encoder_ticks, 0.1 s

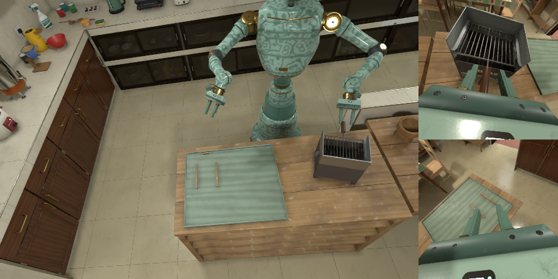R joints 65 39 -52 79 51 -88 -100, 675 -370 362, 70 -32 -64, -41 -91 1, 35. L joints 30 64 -44 108 35 -49 -113, 550 369 257, 83 -3 -56, -3 -100 1, 45. Torso joints 474. Base. Camera 1575 15 1443, -54 -25 -80, -24 96 -14
2791,2495,1456,2947,2625,1048,910,35,2395,2778,1547,3273,2449,1495,759,45,474,0,0,2048

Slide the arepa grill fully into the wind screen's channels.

2791,2494,1455,2947,2625,1047,910,35,2377,2863,1571,3380,2485,1455,816,45,474,0,0,2048
